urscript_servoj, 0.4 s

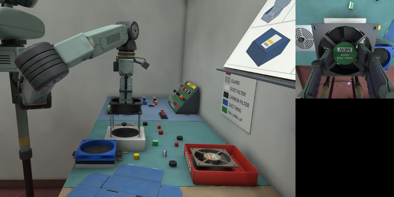R joints 69 109 -59 120 -58 105 60, 568 -19 185, 0 0 -100, 1 -100 0, 53. Torso joints 567. Base. Camera 592 -880 366, 7 98 -21, 100 -6 3
servoj([1.2042, 1.8938, -1.0312, 2.0919, -1.0037, 1.8368, 1.0491])
rq_move(143)
set_torso([0.567])
set_base([0.000, 0.000, 0.0000])

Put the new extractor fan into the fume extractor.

servoj([1.2085, 1.8778, -1.0510, 2.1136, -1.0193, 1.8204, 1.0518])
rq_move(166)
set_base([0.000, 0.000, 0.0004])
